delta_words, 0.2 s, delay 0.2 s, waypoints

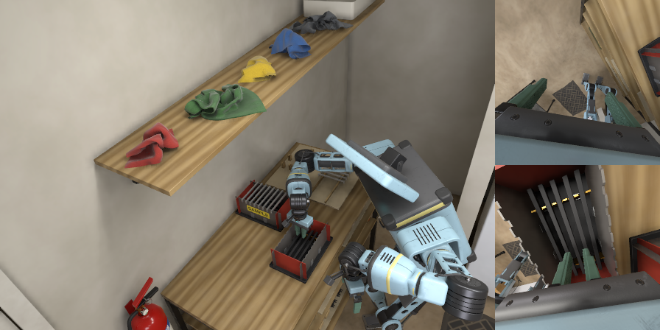R 67 1342 1154, 0 100 0, -78 0 62, 21. L 198 1190 733, 0 100 0, -11 0 99, 110. Base. Camera 2275, -8 62 78, 99 14 0

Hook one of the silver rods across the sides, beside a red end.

R right 32 up 38 away 86 cw 16 tipright 1 L right 0 B500500500
